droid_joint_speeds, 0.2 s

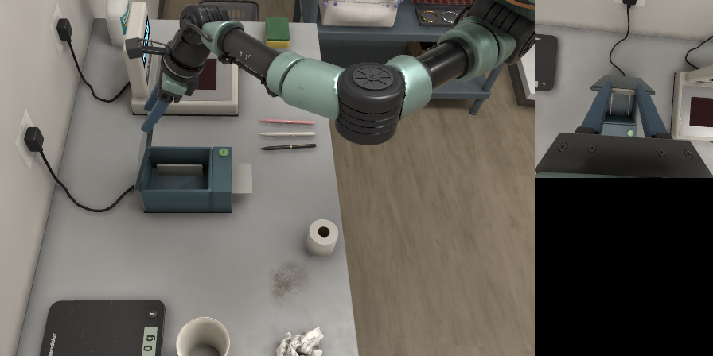R joints 2 95 100 94 109 63 -57, 443 -415 254, 33 -33 -89, -71 -71 0, 40. Torso joints 781. Camera 792 158 1008, -44 -35 -83, -68 73 5

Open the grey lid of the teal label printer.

[0.40, -0.07, -0.07, -0.86, -0.29, -0.02, 0.55, 1.00, 0.000]
